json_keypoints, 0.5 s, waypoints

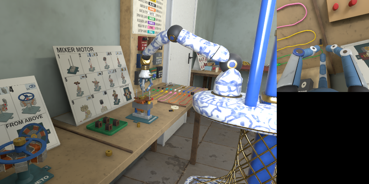R 617 -94 72, -1 -1 -100, 73 68 -2, 19, tips 0 -18 146, 15 9 146, -15 9 147. Base. Camera -37 1170 412, 47 -85 -25, -87 -49 3
{"arm": {"points": [618.3, -92.6, 191.9, 602.7, -107.5, 72.2, 631.3, -80.8, 71.6], "thumb": [0.0, -17.8, 146.3], "index": [15.2, 8.7, 146.4], "middle": [-15.1, 8.7, 146.7]}, "base": [0.0, 0.0, 0.000]}

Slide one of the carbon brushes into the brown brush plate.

{"arm": {"points": [621.9, -111.0, 143.9, 608.2, -125.7, 24.0, 636.3, -98.0, 23.9], "thumb": [0.0, -17.7, 146.3], "index": [15.9, 9.4, 146.9], "middle": [-15.4, 8.8, 146.8]}, "base": [-0.1, 0.1, 0.000]}
